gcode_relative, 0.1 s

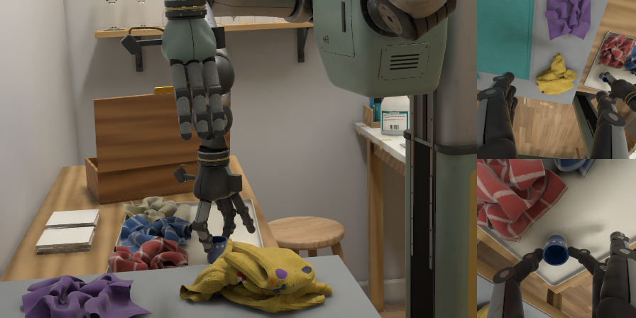R 421 111 50, 1 0 -100, -71 -70 -1, 35, tips 0 -29 145, 23 88 140, 0 24 146, -23 88 141. L 495 382 331, -1 0 -100, 0 -100 0, 126, tips 0 76 145, 23 -74 147, 0 -74 147, -23 -74 147. Base. Camera 666 1471 511, -21 -95 -22, -97 22 -5

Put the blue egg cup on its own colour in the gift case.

T1 G91 G1 X0.1 Y0.1 Z6.4 A0.0 B0.0 C0.0 S20.5
T1 M100 (index) 0.0 -2.0 1.1
T1 M100 (ring) 0.0 2.0 -1.8
